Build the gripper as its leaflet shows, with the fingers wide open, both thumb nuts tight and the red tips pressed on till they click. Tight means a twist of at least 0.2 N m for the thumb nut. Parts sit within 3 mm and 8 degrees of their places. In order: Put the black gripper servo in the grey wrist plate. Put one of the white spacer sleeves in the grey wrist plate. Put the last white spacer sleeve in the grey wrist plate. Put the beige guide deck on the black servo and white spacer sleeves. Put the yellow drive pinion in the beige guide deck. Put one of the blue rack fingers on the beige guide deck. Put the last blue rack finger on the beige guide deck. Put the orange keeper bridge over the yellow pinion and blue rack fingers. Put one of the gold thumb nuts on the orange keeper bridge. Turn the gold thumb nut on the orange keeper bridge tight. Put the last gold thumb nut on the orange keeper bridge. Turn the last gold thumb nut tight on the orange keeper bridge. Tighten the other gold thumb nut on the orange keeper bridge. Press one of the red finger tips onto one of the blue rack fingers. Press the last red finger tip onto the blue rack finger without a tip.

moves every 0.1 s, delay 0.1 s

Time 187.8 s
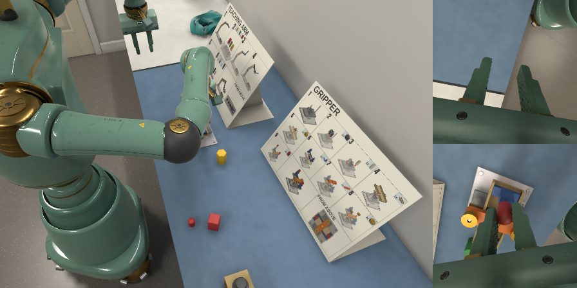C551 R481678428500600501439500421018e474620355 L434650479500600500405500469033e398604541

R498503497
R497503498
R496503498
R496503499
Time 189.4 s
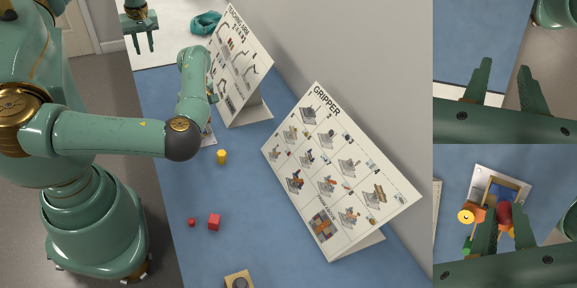C551 R479678429500600500439500421018e474620356 L434650479500600500405500469033e398604541

R500502500
R499502500
hold
R499503500
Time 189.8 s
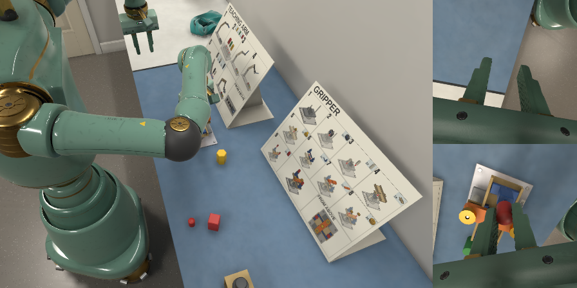C551 R480678429500600500439500421018e474620357 L434650479500600500405500469033e398604541

hold
R499504499
hold
R499503499
hold
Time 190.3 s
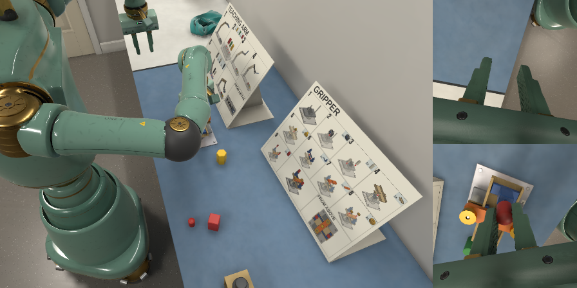C551 R480678429500600500439500421018e474620356 L434650479500600500405500469033e398604541

hold
R500503499
hold
R501503499
R502503499
hold
R503503499
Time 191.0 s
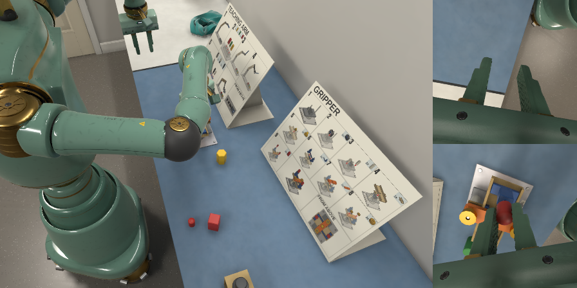C551 R480678429499600500439500421018e474620356 L434650479500600500405500469033e398604541

R504503499
hold
R504503499500500499500
R505503498
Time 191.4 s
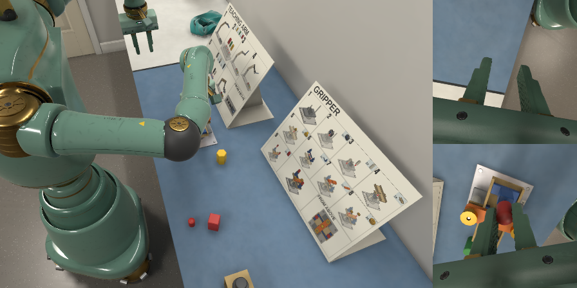C551 R480678429499600500439499421018e474620357 L434650479500600500405500469033e398604541

R505503497
R505503496
R502503499
R501503500
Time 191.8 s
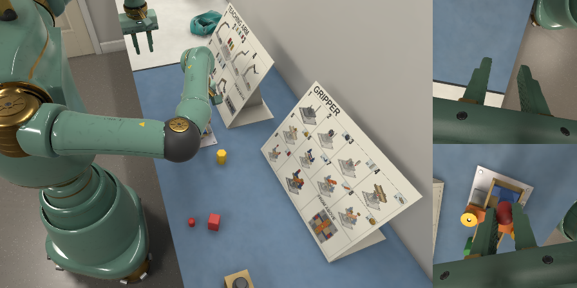C551 R481678429499600500439500421018e474620356 L434650479500600500405500469033e398604541

hold
hold
R500501500
R500501500
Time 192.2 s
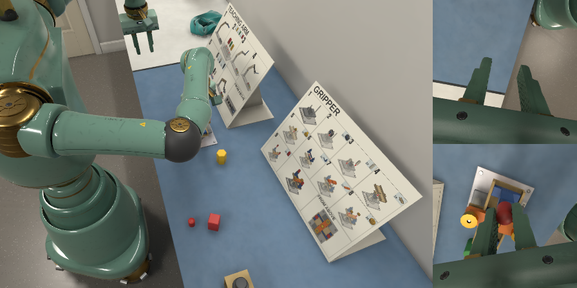C551 R481679429500600500439500421018e474620356 L434650479500600500405500469033e398604541

R500502500500500500500
R500502500
R499502500
R499502500500500501500
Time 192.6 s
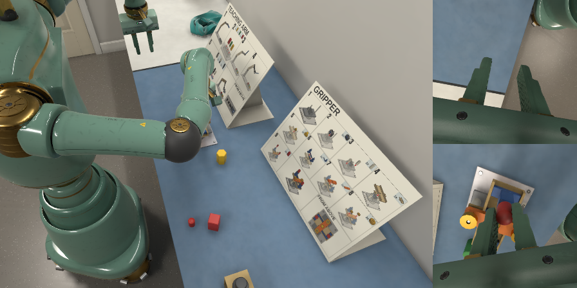C551 R481680429499600500439499421018e474621356 L434650479500600500405500469033e398604541

hold
R500501500
R500502500
R499503499
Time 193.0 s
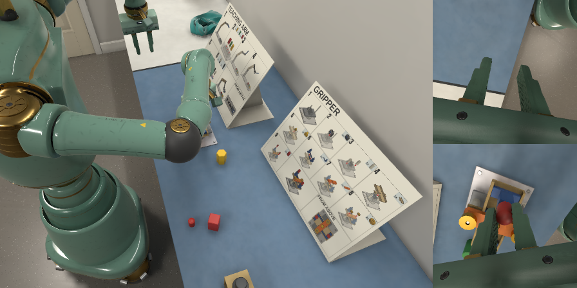C551 R481681429498600500439499421018e474621356 L434650479500600500405500469033e398604541

R499503499
R500503500
R500503500
R500504500
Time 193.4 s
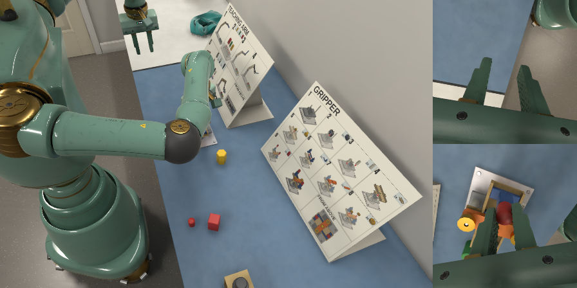C551 R481682428498600500439499421018e474622356 L434650479500600500405500469033e398604541

hold
R500504500499500501500
hold
R499504499
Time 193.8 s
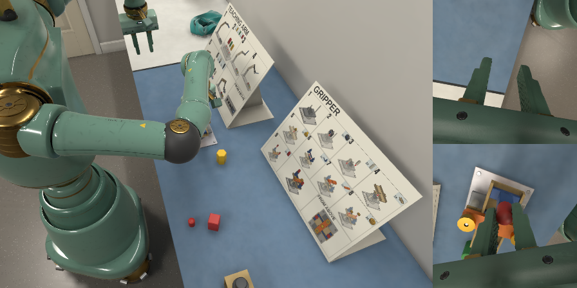C551 R481682429498600499439498421018e474622357 L434650479500600500405500469033e398604541

R499503499500500500500
R500500500
hold
hold
